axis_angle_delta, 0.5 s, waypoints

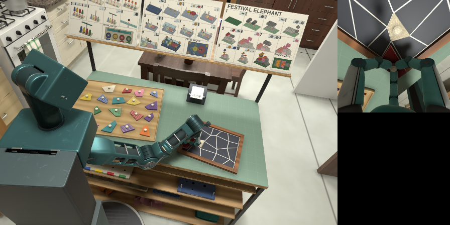R 338 -454 39, 0 1 -100, -99 15 0, 11, tips 0 -14 135, 11 7 136, -13 7 136. Base. Camera -359 -287 965, 70 -5 -71, 1 -100 8

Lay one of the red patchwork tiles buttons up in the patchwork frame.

position: 0.0 -0.1 -0.6; rotation: -0.77 0.52 -0.37 0.6; gripper: 0.0; thumb: 0.0 0.8 -0.5; index: -1.2 -0.7 -1.0; middle: 1.2 -1.0 -1.1
base: 0.0 0.0 0.0
